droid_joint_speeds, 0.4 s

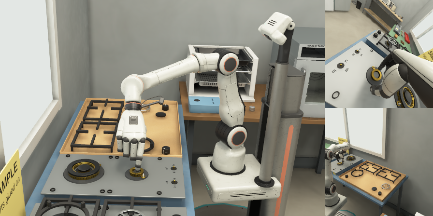R joints -14 6 99 16 78 -104, 525 252 898, 0 0 -100, 12 99 0, 43, tips 21 22 177, 21 111 178, 9 62 105, -14 58 92, -31 55 84. Torso joints 289. Base. Camera 693 1607 1676, -17 -91 -38, -98 17 3

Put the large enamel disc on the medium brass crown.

[0.44, -0.38, 0.39, -0.03, 0.12, -0.22, 0.68, 0.000, 0.000, 0.000, 0.000, 0.000, 0.000, 0.000, 0.000, 0.000, 0.000, -0.002, 0.004, 0.000, 0.000, 0.000, 0.000, 0.000, 0.000, 0.000]
